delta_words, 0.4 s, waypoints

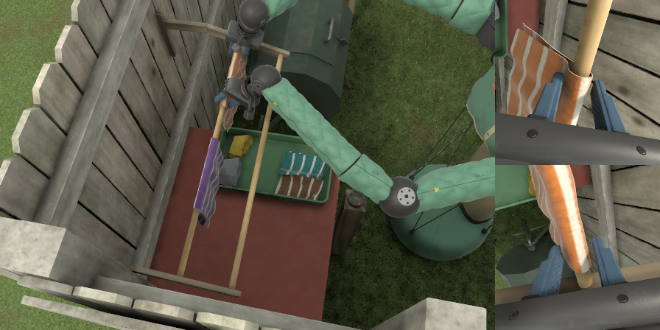R -136 1259 984, -33 94 7, -92 -34 18, 36. L -178 1260 791, -68 72 14, -71 -69 14, 34. Base. Camera 1820, -7 91 41, 100 8 0

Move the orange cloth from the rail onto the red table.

R left 1 down 1 cw 1 tipright 1 close 1 L down 1 tipaway 1 tipleft 5 B500500500
